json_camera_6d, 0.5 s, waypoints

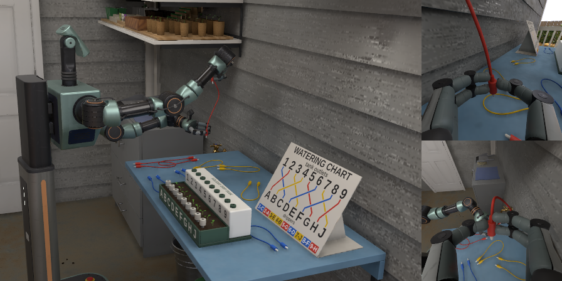R 4 -294 2459, -25 30 92, 95 -9 29, 6, tips 0 -13 129, 12 9 130, -12 11 130. L -14 -41 2598, 82 33 -47, -56 28 -78, 8, tips 0 15 129, 12 -10 130, -12 -10 131. Base. Camera 842, 2 -96 -28
{"right": {"position": [0.004, -0.294, 2.459], "rotation": [-0.171, -0.948, 0.268, 0.952, -0.089, 0.292], "gripper": 0.006, "thumb": [0.000, -0.013, 0.129], "index": [0.012, 0.009, 0.130], "middle": [-0.012, 0.011, 0.130]}, "left": {"position": [-0.014, -0.041, 2.598], "rotation": [0.127, -0.903, -0.411, -0.558, 0.277, -0.782], "gripper": 0.008, "thumb": [0.000, 0.015, 0.129], "index": [0.012, -0.010, 0.130], "middle": [-0.012, -0.010, 0.131]}, "base": [0.000, 0.000, 0.000]}

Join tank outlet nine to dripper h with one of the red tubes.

{"right": {"position": [0.040, -0.206, 2.524], "rotation": [-0.111, -0.994, -0.015, 0.991, -0.112, 0.077], "gripper": 0.000, "thumb": [0.000, -0.001, 0.122], "index": [0.012, 0.000, 0.125], "middle": [-0.012, -0.001, 0.124]}, "left": {"position": [0.036, -0.116, 2.660], "rotation": [0.276, -0.881, -0.385, -0.221, 0.332, -0.917], "gripper": 0.000, "thumb": [0.000, 0.000, 0.121], "index": [0.012, 0.002, 0.124], "middle": [-0.012, 0.002, 0.124]}, "base": [0.000, 0.000, 0.000]}
